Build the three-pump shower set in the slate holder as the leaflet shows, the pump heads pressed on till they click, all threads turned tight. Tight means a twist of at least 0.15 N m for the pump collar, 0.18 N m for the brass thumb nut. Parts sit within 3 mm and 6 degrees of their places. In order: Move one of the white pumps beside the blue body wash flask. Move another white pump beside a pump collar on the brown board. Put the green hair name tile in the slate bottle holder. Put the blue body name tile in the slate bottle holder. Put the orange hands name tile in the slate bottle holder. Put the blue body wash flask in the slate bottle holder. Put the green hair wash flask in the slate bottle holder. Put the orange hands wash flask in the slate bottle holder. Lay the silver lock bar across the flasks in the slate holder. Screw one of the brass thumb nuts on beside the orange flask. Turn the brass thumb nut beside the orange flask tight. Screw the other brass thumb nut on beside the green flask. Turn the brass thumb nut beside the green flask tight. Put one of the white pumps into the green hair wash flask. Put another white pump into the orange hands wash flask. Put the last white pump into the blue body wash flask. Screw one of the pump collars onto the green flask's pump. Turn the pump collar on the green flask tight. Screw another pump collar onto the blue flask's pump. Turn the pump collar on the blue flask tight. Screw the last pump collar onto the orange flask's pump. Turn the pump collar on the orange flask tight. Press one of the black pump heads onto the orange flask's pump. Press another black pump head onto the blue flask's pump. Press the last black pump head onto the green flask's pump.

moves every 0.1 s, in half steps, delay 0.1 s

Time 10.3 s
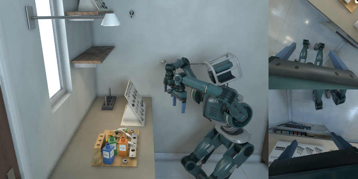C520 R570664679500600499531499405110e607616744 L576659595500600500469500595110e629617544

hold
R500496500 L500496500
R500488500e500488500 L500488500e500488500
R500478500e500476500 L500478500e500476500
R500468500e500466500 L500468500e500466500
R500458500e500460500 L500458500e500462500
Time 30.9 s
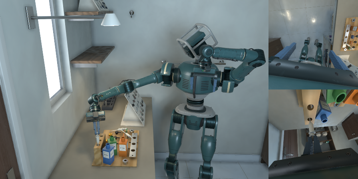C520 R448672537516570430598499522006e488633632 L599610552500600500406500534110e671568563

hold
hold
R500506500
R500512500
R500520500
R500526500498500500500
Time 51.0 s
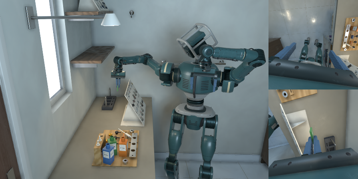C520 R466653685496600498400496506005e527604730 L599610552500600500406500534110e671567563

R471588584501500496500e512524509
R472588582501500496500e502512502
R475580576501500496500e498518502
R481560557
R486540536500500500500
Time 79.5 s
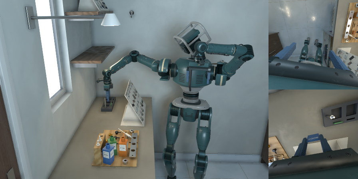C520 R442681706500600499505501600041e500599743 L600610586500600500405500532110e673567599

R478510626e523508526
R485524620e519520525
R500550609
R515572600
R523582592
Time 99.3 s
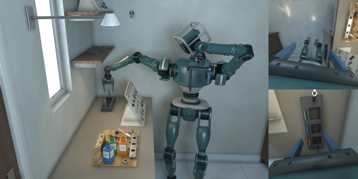C520 R436685752499600501400499490070e506603752 L601610588500600500405500532110e673567601

R506490374498478500500
R511500371498476500500e482498481
R514502369498476500500
R514500369498476500500
R514500369500476500500
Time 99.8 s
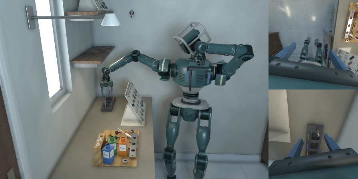C520 R438682719499600500405499469070e502599746 L601610587500600500405500531110e673567601

R514500369500476500500
R514502369498476500500
R514502369498476500500e457540448
R514500369500476500500
R512498369500476500500
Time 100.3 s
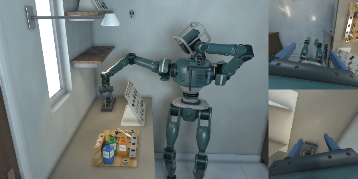C520 R442682683500600500414500448070e492605734 L601610587500600500405500532110e673567601

R513502371498478500500
R514502369498478500500
R514500368500476500500
R514500368500476500500
R514500369498476500500
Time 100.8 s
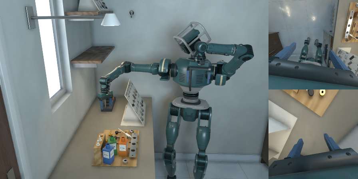C520 R445681648500600500428500431070e482619713 L601610588500600500405500532110e673567601

R515500372498476500500
R520500371500476502500
R529500373500476502500e515516382
R542500381500476502500
R554500392500478502500
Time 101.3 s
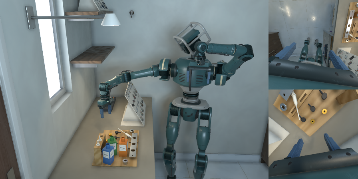C520 R450681613501600500445500416070e482629681 L601610587500600500405500531110e673567601

R561502404498480500500
R551502428498484500500
R532500452500490500500
R516500477500494502500
hold
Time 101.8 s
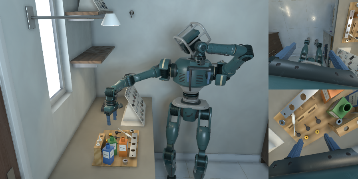C520 R463681591501600500460500409070e489630661 L601610587500600500405500532110e673567601

hold
hold
B501500500
B507502500
B519506500
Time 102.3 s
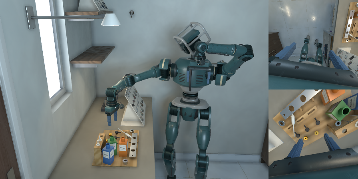C520 R464681590500600499461499408070e489630661 L601610587500600500405500532110e673567601

B533510500
B545513500
B554515501
B558517501
B558517500
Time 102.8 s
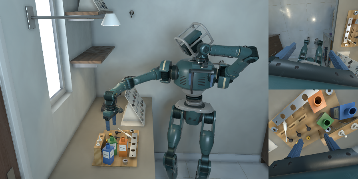C520 R463681570500600499461499408070e489630641 L600610568500600500405500531110e673567581

B555516500
B549514500
B540512500
B528508500
B514504501
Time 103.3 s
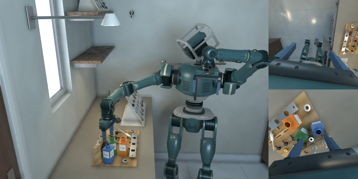C520 R463682540500600499461499408070e488630612 L599610538500600500405500531110e672567552

hold
hold
hold
hold
hold
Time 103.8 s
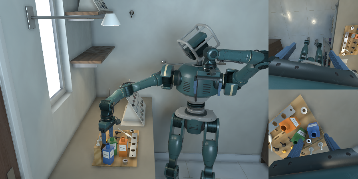C520 R463681537500600499461499408070e488630608 L599610536500600500405500531110e672567549

hold
R500500500500502500500
R500498500500512500500
R500494500500526500500
R500488500500546500500
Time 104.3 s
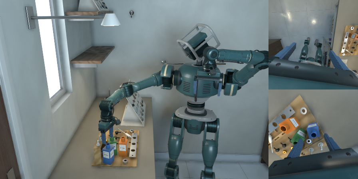C520 R463681537500600499458499409070e488630608 L599610535500600500405500531110e672567549

R500482500500564500500
R500480500500576500500
R500482500500578500500
R500482500500580500500
R500484500500580500500
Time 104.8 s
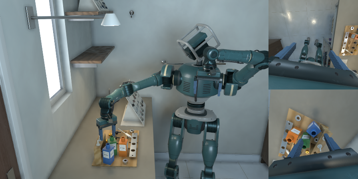C520 R463677537500600500415500448070e488629608 L599610535500600500405500531110e672567549

R500490500500578500500
R500500500500576502500
R500510500500576502500
R500516500500578500500
R500518498500580500500
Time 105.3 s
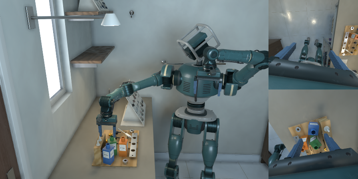C520 R463675537500600499402500518070e488629607 L599610535500600500405500531110e672567549

R500518498500580500500
R500520498498580500500
R500520500498580501500
R500518500500580502500
R500518498500580500500
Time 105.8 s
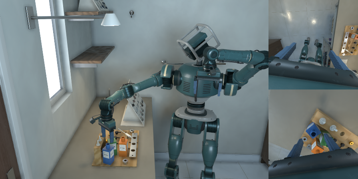C520 R463681537500600499440501580070e488632607 L599610535500600500405500531110e672567549

R500520498500582500500
R500520500500580500500
R500518500500578500500
R498518500500572500500
R499514498498556500500
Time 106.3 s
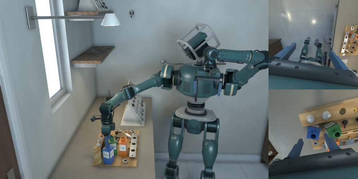C520 R463686536500600499510501599070e489635607 L599610535500600500405500531110e672567549

R500508498498536500500
R502502500500518500500
hold
R500500500
hold
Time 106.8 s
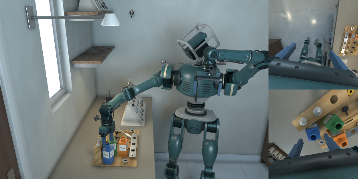C520 R463688536500600499540501592070e490636607 L599610535500600500405500531110e672567549

R500502500
R500508500
R500518500
R500532502
R500542502
R498544501
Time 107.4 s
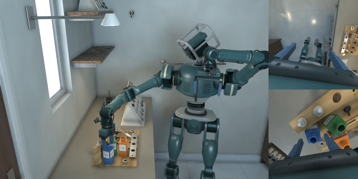C520 R463693536500600499539501592070e490637606 L599610535500600500405500531110e672567549

R498538500
R500526500
R500516500500500500460
R500506500500500500460
R500502500500500500460
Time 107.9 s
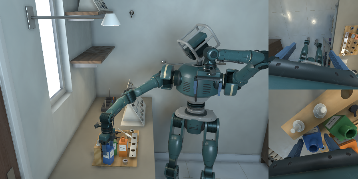C520 R462700536500600499539501592064e492641606 L599610535500600500405500531110e672567549

R500500500500500500460
R500500500500500500460
R500500500500500500490
R500498500500500500490
R500488500500500500490
R502472500
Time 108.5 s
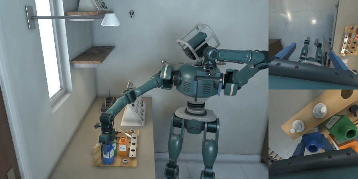C520 R462700536500600499539501592049e492641606 L599610535500600500405500531110e672567549

R511440499500498500500
R517410498
R521386499500498498500
R522378503500496498500
R515390522500494500500
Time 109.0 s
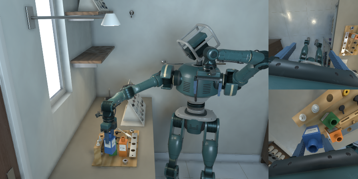C520 R466678536501600499538501593049e489634608 L599610535500600500405500531110e672567549

R507414547500494500500
R492446582500492498500
R481470611500490498500
R475488626502490499500
R472498629502490499500
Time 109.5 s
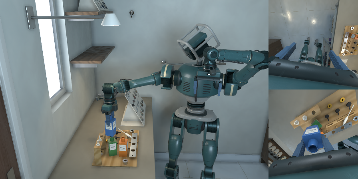C520 R465661556500600499531501595049e482628623 L599610535500600500405500531110e672567549

R470514627500490498500
R470528627500488500500
R469538624500488500500
R469544624500490500500
R469546624500490500500
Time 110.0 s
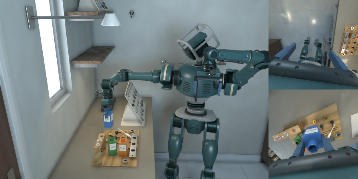C520 R457668590500600499521501598049e480619658 L599610535500600500405500531110e672567549

R469544622500490500500
R469544622502490499500
R469546622502490500500e536456554
R469546622500490500500e533468548
R470544620500490500500e530476538
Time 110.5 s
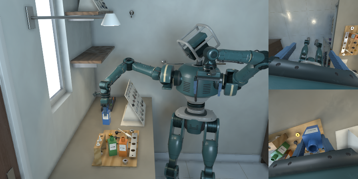C520 R449681623500600499512501599049e489602679 L599610535500600500405500531110e672567549

R470542618500490500500e525482531
R472540611500492500500e519490523
R479530583500494500500e512500517
R486520554502494500500
R494510525
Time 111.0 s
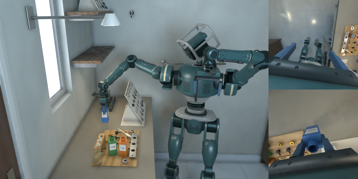C520 R442691650500600498505502600049e495598687 L599610535500600500405500531110e672567549

hold
R500500500
hold
B499500500
B492498500
B479494499
B465489499
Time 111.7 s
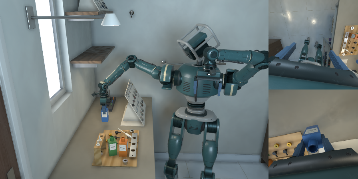C520 R442691653500600499504501600049e496599689 L600610536500600500405500531110e672567550

B453486499
B446484499
B444484499
B446485499
B453487499
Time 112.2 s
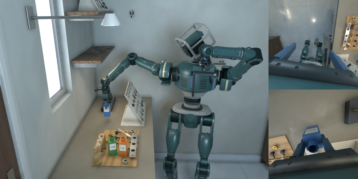C520 R442691679500600499504501600049e497599715 L600610562500600500405500532110e672567575

B464490499
B478493499
B491497499
hold
hold
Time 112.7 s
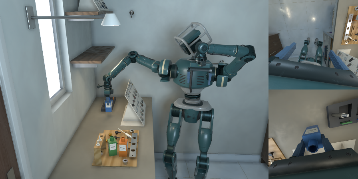C520 R443692698500600499505501600049e497599733 L600609580500600500405501532110e672567593

hold
hold
hold
hold
R502498500
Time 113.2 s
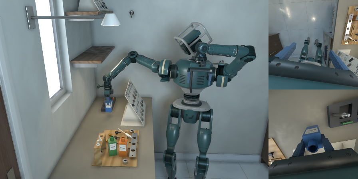C520 R443692697500600499505501600049e497599733 L600610579500600500405500532110e672567592

R508486508
R519468517
R535442533
R546426548
R537434569
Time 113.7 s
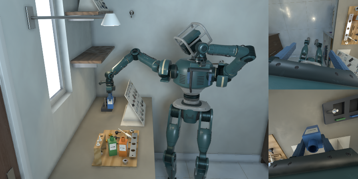C520 R449683703500600499505501600049e503594737 L600610579501600500405500532110e672567592

R520452587e560480541
R499476607e546502538
R483492621e532516530
R478500626500500500500
R476504624
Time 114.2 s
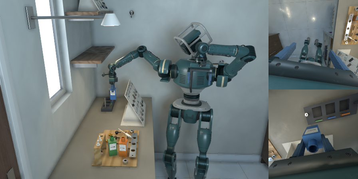C520 R450674729500600498504502600049e517590747 L600610579500600500405500532110e672567592

R467518609
R456540588
R444564561
R439580539500500502500
R448568520
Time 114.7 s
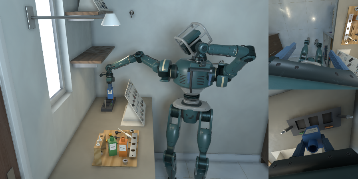C520 R439685753500600498504502600049e511602748 L600610579500600500405500532110e672567592

R463546509
R481522504
hold
hold
hold
hold
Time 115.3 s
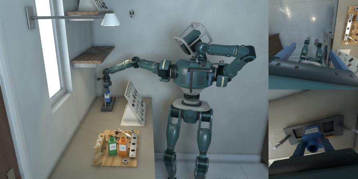C520 R433693756499600498504502600049e502613742 L600610579500600500405500532110e672567592

hold
R500500498
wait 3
R500500498
R500502498
R500504500502500500500
R498508500
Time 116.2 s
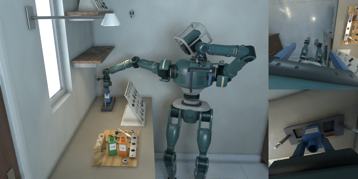C520 R433693755499600498504502600049e502613742 L600610579500600500405500532110e672567592

R499514498
R500516498
R500512500
R500508500e501512502
hold
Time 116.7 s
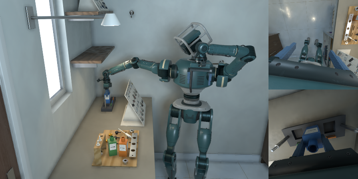C520 R433697755499600499504501600049e502614741 L600610579500600500405500532110e672567592

hold
hold
R500504500
R500508500
R500512500
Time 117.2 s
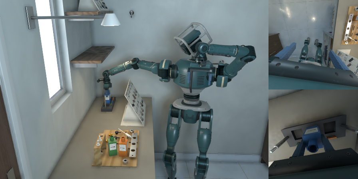C520 R433698755499600499505501600049e502615742 L600610579500600500405500532110e672567592

R500516500
R500514500
R500510500500500500513
hold
hold
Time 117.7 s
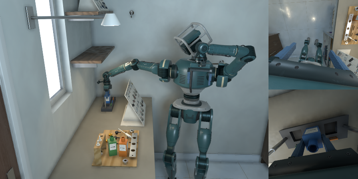C520 R433701755499600499505501600058e501617741 L600610579500600500405500532110e672567592

hold
R500498500500498500508
R500492500
R500478500
R500456500
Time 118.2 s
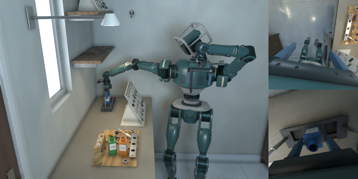C520 R433700755499600499504501600070e502617741 L600610579500600500405500532110e672567592

R500436498
R504426483
R508428459500498500500
R514450423500494500500
R520476392500494500500e514460503
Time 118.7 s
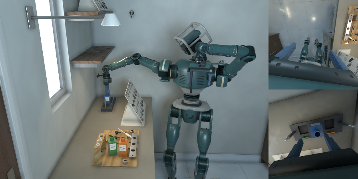C520 R434682749498600499503501600070e505606743 L600610579500600500405500532110e672567592

R522494374498494500500e505472497
R526500368499494498500e495478488
R526502366500492498500e486482480
R526502366500492500500e481488477
R524502366498494500500e474494471
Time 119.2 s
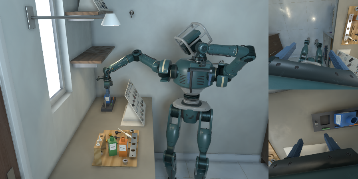C520 R440681715499600500496500600070e506597741 L600610579501600500405500532110e672567592

R524502366498494500500e469504468
R526502366500492500500e464512462
R526500366500492500500e459522457
R526500368498494500500
R524500368498494500500
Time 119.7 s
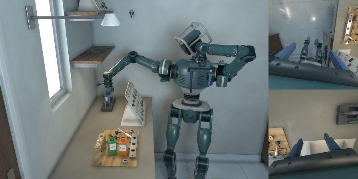C520 R447681679499600499489501599070e497599732 L600610579500600500405500532110e672567592

R524500366500494500500
R524502366500494500500
R524502366498494500500
R526500368498492500500
R526500366500492500500
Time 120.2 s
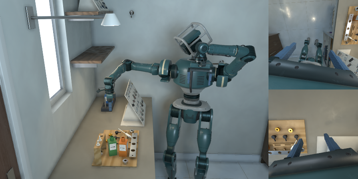C520 R454681643500600499483501599070e485612714 L600610579500600500405500532110e672567592

R526500366500494500500
R526500366500494500500e492558379
R526500366500494500500e504542373
R526500366500492500500
R526502368500492500500
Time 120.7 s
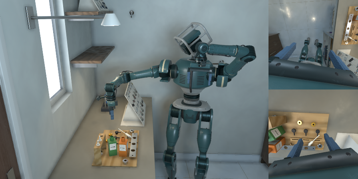C520 R461680607501600500477500597070e481629683 L600610579500600500405500532110e672567592

R524502374500494502500
R521502386498494501500
R517502414
R509500445500496502500
R502500474
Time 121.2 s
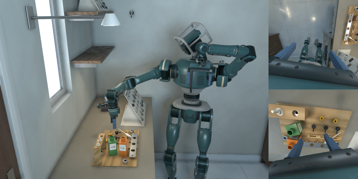C520 R467680578501600500472500596070e491632650 L600610579500600500405500532110e672567592

hold
hold
R498502500498500500500
hold
B502500500
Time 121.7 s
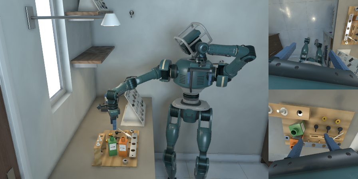C520 R467681576500600499471501596070e493631646 L600610579500600500405500532110e672567592

R500500502 B510503500
B524507501
B537510502
B541511502
B533509501
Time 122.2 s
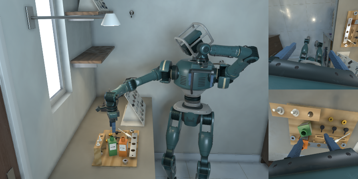C520 R467680564500600499471501596070e492631637 L600610567500600500405500532110e672567583

B518505500
hold
hold
hold
hold
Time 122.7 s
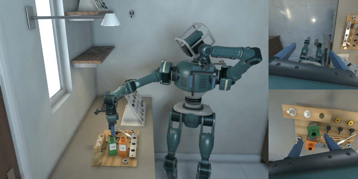C520 R466680557500600499471501596070e492631627 L599610561500600500405500532110e672567574

hold
hold
R500514502
R500528502
R500534502
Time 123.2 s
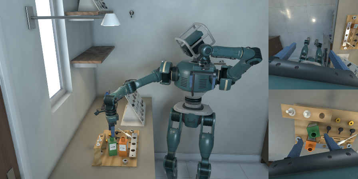C520 R466682557500600499471501596070e492631628 L600610561500600500405500532110e672567574

R500530500
R500518500
hold
R500500500
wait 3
R500500502
hold
